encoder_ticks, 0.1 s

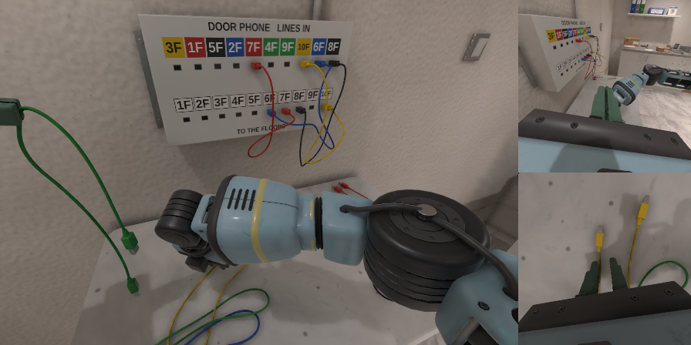R joints 126 -11 -101 68 76 -82 -83, 562 112 769, 31 -9 -95, -28 -96 0, 20. L joints 166 89 -97 124 -42 42 -34, 447 265 1148, 53 -83 -19, -85 -51 -17, 2. Torso joints 283. Base. Head 2 31. Camera 241 3 1207, 86 3 -51, 3 -100 0
3480,1921,894,2817,2916,1117,1108,20,3935,3065,943,3455,1565,2528,1663,2,283,0,0,2048,2071,2400

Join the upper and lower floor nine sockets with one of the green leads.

3523,1982,893,2959,2887,1094,1170,20,3935,3065,944,3456,1564,2527,1665,0,283,0,0,2048,2071,2400
